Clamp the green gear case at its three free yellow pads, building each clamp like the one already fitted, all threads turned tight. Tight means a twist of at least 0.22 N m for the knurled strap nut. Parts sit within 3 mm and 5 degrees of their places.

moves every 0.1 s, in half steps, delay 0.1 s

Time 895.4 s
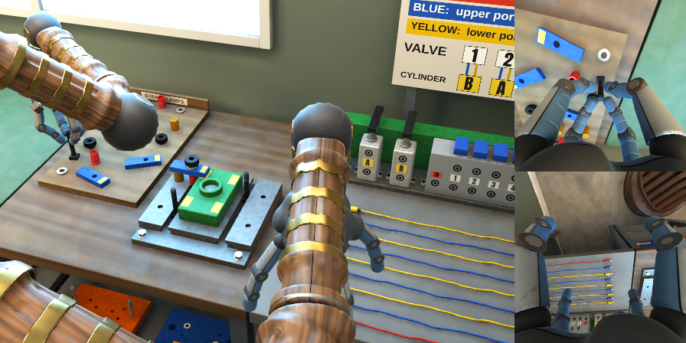C538 R517685413500600500466500594195t500390679i609500679m500609679r391500679e493624312 L374717573500600500419500441026t500522679i523500679m499477678r477500679e434656489

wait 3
Lt500496501i494500500m501504501r505500500
hold
Lt500495500i494500500m500505500r505500500
Lt500494499i494500499m500506499r506500499
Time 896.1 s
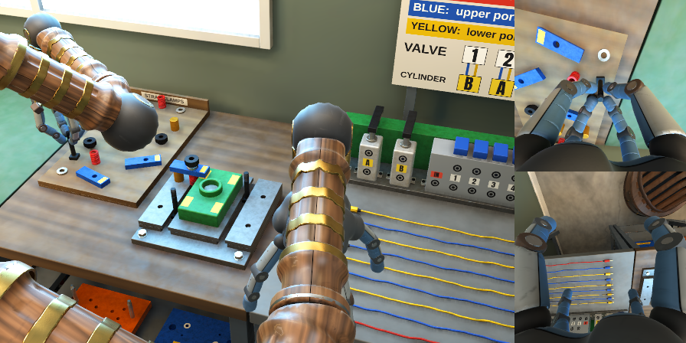C538 R517685413500600500466500594195t500390679i609500679m500609679r391500679e493624312 L374717573500600500419500441021t500520679i519500680m500479679r481500679e434656489

Lt500494500i494500500m500506500r506500500
Lt500495500i494500500m500505500r505500500
Lt500500499i499500500m500506500r501500500
Lt500495497i492500495m500507496r508500496
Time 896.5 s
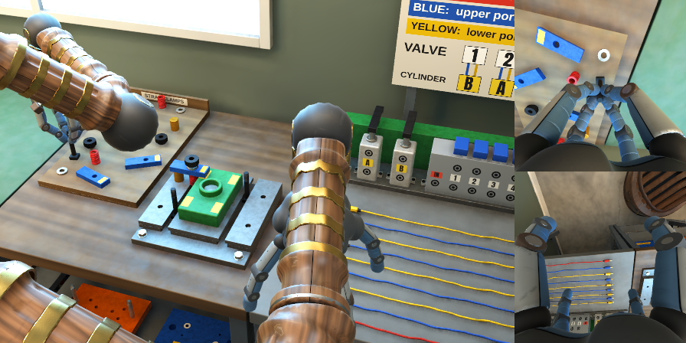C538 R517685413500600500466500594195t500390679i609500679m500609679r391500679e493624312 L374717573500600500419500441009t500514680i514500680m500485680r486500680e434656489

Lt500485491i478500486m500520487r521500487
Lt500477486i467500477m500530477r532500477
Lt500475483i465500473m500534474r535500473
Lt500476484
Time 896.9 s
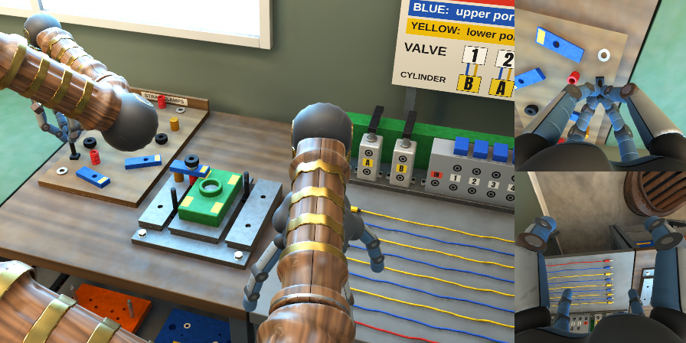C538 R517685414500600500466500594195t500390679i609500679m500609679r391500679e493624312 L374718573500600500419500441006t500512678i512500679m500487679r487500679e434656489

Li466500474
hold
L498490499
L499476498
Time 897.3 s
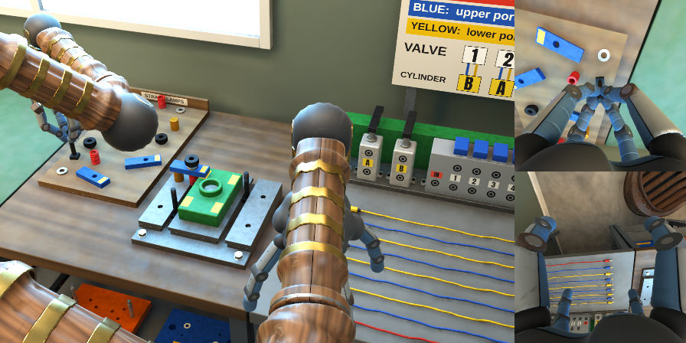C538 R517685413500600500466500594195t500390679i609500679m500609679r391500679e493624312 L374717573500600500419500441005t500512678i512500678m500487678r487500678e434656489

L510456489e523474500
L526436472e554440494
L548434454e561436465
L566450437498502501500e551456428
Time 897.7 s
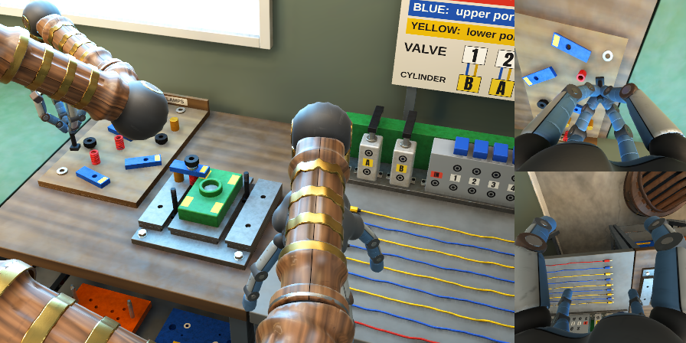C538 R517685414500600500466500594195t500390679i609500679m500609679r391500679e493624312 L378707569500600500419500441005t500512678i512500678m500487678r487500678e440650489

L576468426498504501500e540472402
L578480421e533474390
L578486421498504501500e525470386
L581486423498506499500e520468387
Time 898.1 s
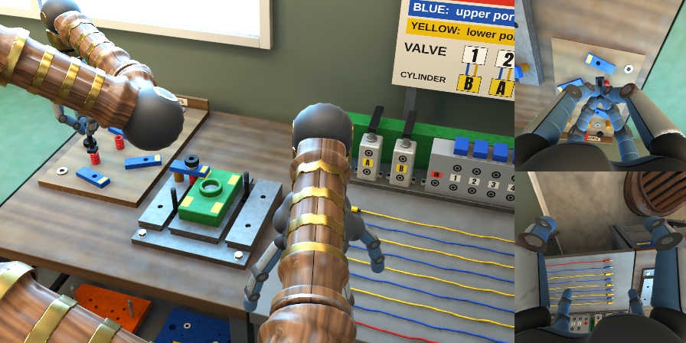C538 R517685413500600500466500594195t500390679i609500679m500609679r391500679e493624312 L395700554500600500418500443005t500512678i512500678m500487678r487500678e449642470

L579488425e515466386
L579488425500504500500e506462389
L581486425498506501500e501460388
L579486425498506499500e495460394
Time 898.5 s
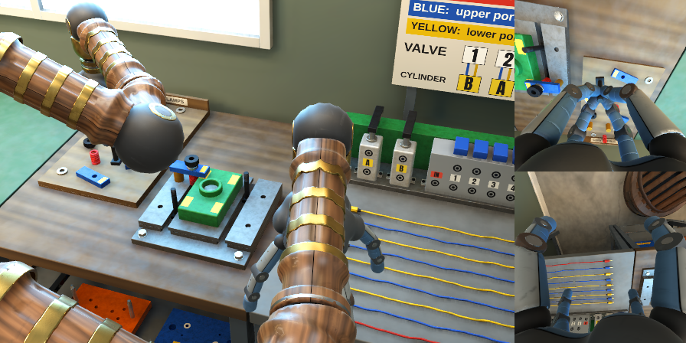C538 R517685413500600500466500594195t500390679i609500679m500609679r391500679e493624312 L413698537500600501416500446005t500512678i512500678m500487678r487500678e452635445

L577486426498504499500e488460400
L577488426499504498500e483458403
L578488428500506500500e479458406
L578488428498506501500
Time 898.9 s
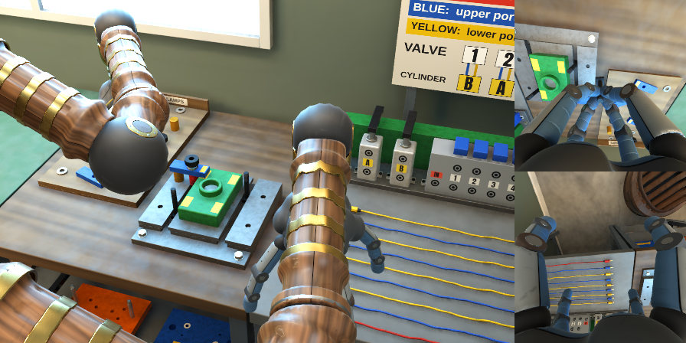C538 R517685413500600500466500594195t500390679i609500679m500609679r391500679e493624312 L431695521500600500414500449005t500512678i512500678m500487678r487500678e450626421

L577486426498506499500
L578486428
L578488428499504498500e470462434
L578488428499506498500e468470440
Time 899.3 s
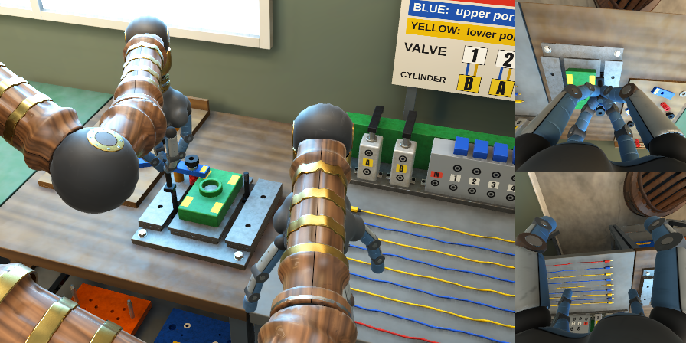C538 R517685413500600500466500594195t500390679i609500679m500609679r391500679e493624312 L449692505500600500412500452005t500512678i512500678m500487678r487500678e443618403

L578492428e461492448
L578504428498504501500e466496457
L566532437498504501500e474502472
L550564454499504498500e477518485
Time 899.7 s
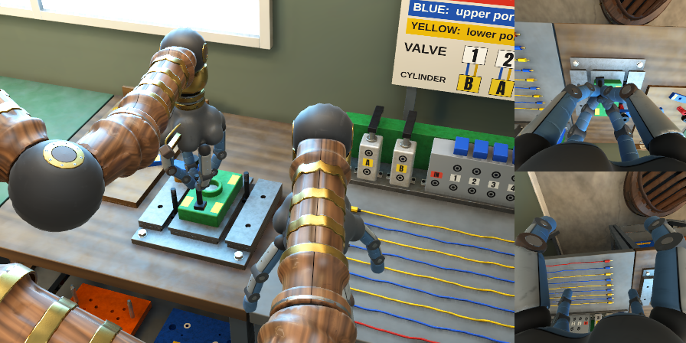C538 R517685413500600500466500594195t500390679i609500679m500609679r391500679e493624313 L466693488499600500411499455005t500511678i512500678m500487678r487500678e435615391

L530582471e483532498
L510584489e487538507
L498568501e492534510
L497544503e496524509
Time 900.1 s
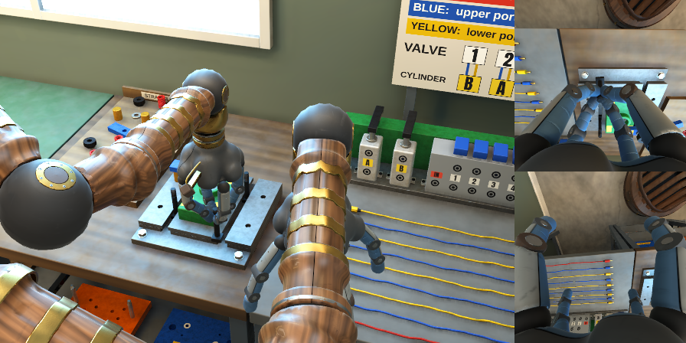C538 R517685413500600500466500594195t500390679i609500679m500609679r391500679e493624313 L473710483499600500410499456005t500511678i512500678m500487678r487500678e431620389

L496522501e500512506
L496508501499502498500
L496500501
hold
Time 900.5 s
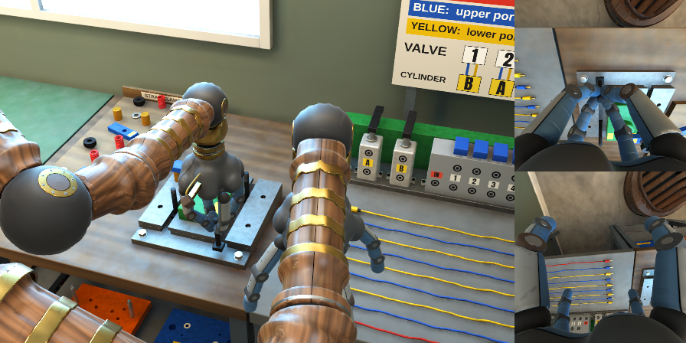C538 R517685413500600500466500594195t500390679i609500679m500609679r391500679e493624313 L473715483500600500410500457005t500511678i512500678m500487678r487500678e430623390

hold
Lt500478485i467501475m499534474r535500473
L497498503
L495498503
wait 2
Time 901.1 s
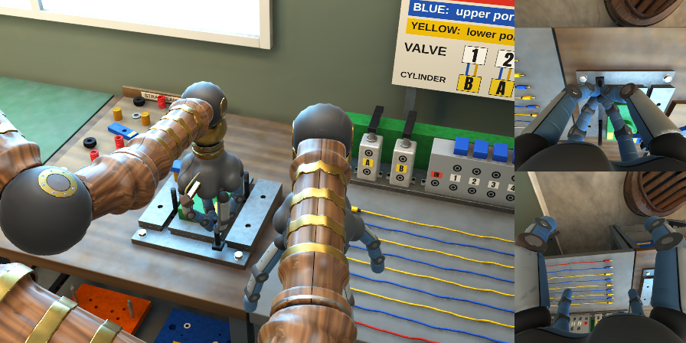C538 R517685413500600500466500594195t500390679i609500679m500609679r391500679e493624313 L472715483500600500410500457005t500512678i512500678m500487678r487500678e430624390

hold
L499508502501502502500
L499516502499504502500
L499518502499506502500
L498514501
